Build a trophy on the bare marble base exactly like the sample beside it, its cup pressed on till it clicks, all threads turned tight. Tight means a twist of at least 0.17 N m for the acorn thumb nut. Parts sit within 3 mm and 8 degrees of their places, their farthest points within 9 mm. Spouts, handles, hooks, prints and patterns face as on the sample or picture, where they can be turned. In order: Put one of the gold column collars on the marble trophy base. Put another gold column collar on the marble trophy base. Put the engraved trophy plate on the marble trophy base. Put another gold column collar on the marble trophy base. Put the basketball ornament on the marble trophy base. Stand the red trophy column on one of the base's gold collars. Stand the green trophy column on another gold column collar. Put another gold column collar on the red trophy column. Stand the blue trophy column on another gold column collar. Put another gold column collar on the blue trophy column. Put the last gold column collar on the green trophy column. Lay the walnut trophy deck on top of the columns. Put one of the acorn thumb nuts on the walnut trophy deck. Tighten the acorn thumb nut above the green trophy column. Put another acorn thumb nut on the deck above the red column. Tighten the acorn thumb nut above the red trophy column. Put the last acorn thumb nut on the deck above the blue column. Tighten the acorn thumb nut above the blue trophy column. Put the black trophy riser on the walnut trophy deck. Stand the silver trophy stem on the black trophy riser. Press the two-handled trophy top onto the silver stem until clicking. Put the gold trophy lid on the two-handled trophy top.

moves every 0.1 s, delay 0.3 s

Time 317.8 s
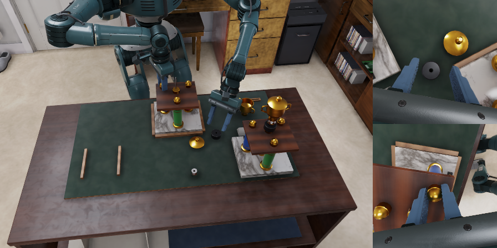C549 R477691461500600501453499588027e404624450 L529714430472585455415500552052e561647525

R500500500500448501500
R500500500501446501500
R500500500501446500500e499499500
R500500500500447500500
R500500500500447500500
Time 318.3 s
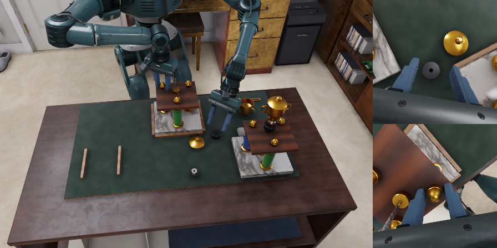C549 R477691461500600500406500533032e404625450 L529714430472585455415500552052e561647525

R500500500500446501500
R500500500500446501500
R500500500501447501500
R500500500501446501500e499500500
R500500500500446500500
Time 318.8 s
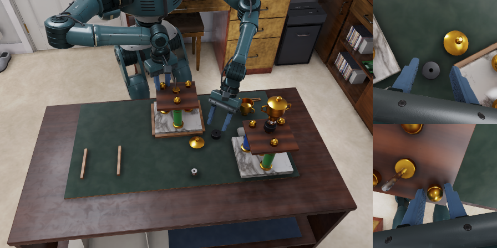C549 R477691461500600500422500438032e404626450 L529714430472585455415500552052e561647525

R500500500500446500500
R500500500501446501500
R500500500501446501500e501498500
R500500500500446500500
R500500500500446500500
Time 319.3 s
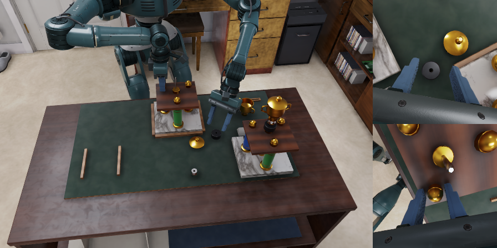C549 R477691461500600500510500400032e404627450 L529714430472585455415500552052e561647525

R500500500500447501500
R500500500500447501500 L500500500
R500500500501446501500
R500500500501446501500
R500500500500446501500e500499500
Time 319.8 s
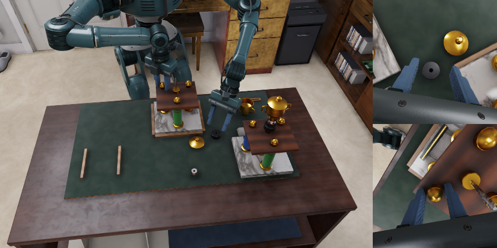C549 R477691461500600500589500454032e404627450 L529714430472585455415500552052e561647525

R500500500500446500500
R500500501501446501500
R500500500501446501500
R500500500500447501500e501498500
R500500500500452500500
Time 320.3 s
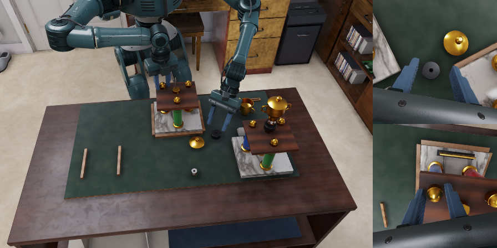C549 R477691461500600500586500551032e404628450 L529714430472585455415500552052e561647525

R500500500500460500500
R500500500500477500500
R500500500500491500500
hold
R500500500500500500479
